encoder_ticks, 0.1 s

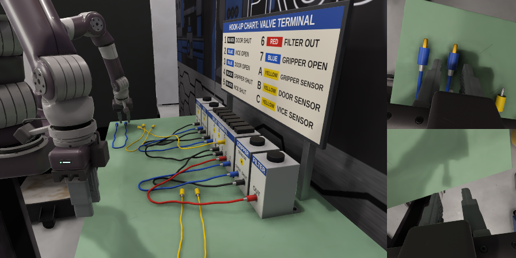R joints 52 14 6 126 0 33 -42, 250 -430 167, 0 0 -100, -18 -98 0, 30. L joints 37 12 54 99 -88 19 139, 296 456 37, 0 40 -92, 100 0 0, 29. Torso joints 733. Base. Camera 345 -841 448, 23 91 -35, 97 -25 -1
2640,2213,2112,3484,2049,2429,1574,30,2469,2180,2668,3171,1042,2262,3632,29,733,0,0,2048

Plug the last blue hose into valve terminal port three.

2640,2213,2112,3484,2048,2428,1574,30,2473,2183,2740,3101,991,2265,3679,30,733,0,0,2048
